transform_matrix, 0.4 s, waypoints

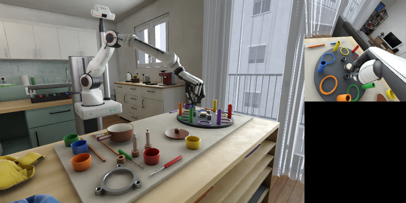R 664 452 118, 3 2 -100, 86 51 4, 1, tips 21 55 177, 34 77 178, 9 78 178, -14 60 80, -31 59 72. Base. Camera 1275 -280 315, -81 56 -20, 57 82 -3
matrix: -0.506 0.862 0.033 0.664 0.862 0.506 0.017 0.452 -0.002 0.037 -0.999 0.118; gripper: 0.001; thumb: 0.021 0.055 0.177; index: 0.034 0.077 0.178; middle: 0.009 0.078 0.178; ring: -0.014 0.060 0.080; little: -0.031 0.059 0.072
base: 0.000 0.000 0.000

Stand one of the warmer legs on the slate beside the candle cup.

matrix: -0.507 0.860 0.052 0.662 0.862 0.505 0.047 0.452 0.014 0.069 -0.998 0.109; gripper: 0.000; thumb: 0.023 0.068 0.173; index: 0.032 0.069 0.175; middle: 0.008 0.072 0.175; ring: -0.014 0.061 0.079
